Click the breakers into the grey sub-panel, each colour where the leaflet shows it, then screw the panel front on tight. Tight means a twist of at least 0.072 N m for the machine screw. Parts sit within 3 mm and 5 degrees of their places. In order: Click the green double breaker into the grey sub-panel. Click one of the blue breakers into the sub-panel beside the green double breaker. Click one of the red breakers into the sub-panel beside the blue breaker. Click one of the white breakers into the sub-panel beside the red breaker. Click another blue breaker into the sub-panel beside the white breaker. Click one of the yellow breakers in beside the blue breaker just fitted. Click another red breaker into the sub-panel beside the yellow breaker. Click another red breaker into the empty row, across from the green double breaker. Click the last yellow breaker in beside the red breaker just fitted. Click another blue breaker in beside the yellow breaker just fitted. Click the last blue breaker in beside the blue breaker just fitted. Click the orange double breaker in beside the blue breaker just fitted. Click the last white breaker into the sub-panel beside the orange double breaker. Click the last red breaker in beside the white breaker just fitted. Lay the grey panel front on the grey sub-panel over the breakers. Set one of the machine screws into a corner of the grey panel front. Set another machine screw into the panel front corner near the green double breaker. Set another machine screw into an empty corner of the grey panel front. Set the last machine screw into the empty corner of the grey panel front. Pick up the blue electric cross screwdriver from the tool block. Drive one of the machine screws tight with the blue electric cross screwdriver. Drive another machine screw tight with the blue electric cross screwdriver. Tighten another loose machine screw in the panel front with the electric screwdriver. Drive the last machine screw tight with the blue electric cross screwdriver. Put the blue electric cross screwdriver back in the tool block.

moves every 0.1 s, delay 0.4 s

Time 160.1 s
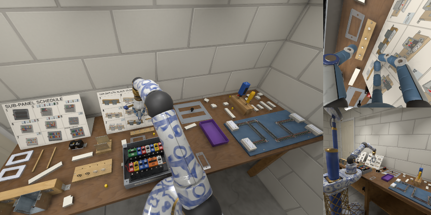C542 R461654399490599498484500599040t500440647i511506646m490506646e497567328

B497464500
B498471499
B499478499
B499486500
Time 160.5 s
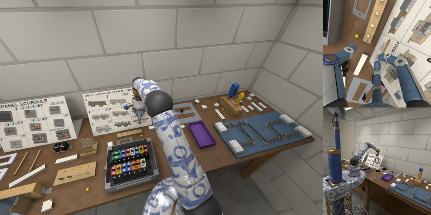C542 R461654399490599498484500599040t500440647i511506646m490506646e497567328

B499493500
B503493500
R499500500 B510483501
B517470501
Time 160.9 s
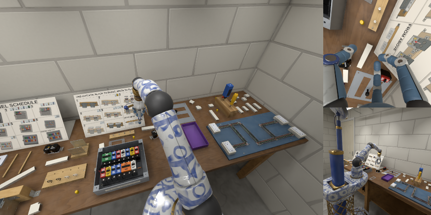C542 R461654399490599498484500599040t500440647i511506646m490506646e497567328

B522460500
B525455500
B525456501
B522461501
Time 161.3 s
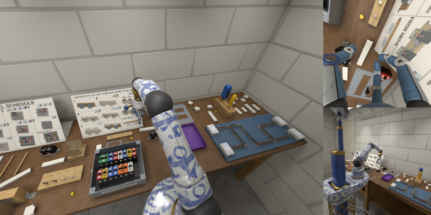C542 R461654399490600498484500599040t500440647i511506646m490506646e498567328

B515472501
B507487500
hold
hold
